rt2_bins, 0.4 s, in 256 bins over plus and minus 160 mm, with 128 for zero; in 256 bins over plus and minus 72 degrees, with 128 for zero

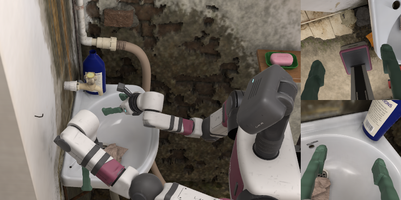R 486 -442 911, 67 -46 -58, -57 -82 -1, 83. L 529 -58 1018, 0 0 -100, 0 -100 0, 100. Camera 353 801 2209, 0 -70 -71, -100 -3 3

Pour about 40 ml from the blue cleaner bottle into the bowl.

0 134 75 148 117 110 148 44 128 128 128 128 128 128 0
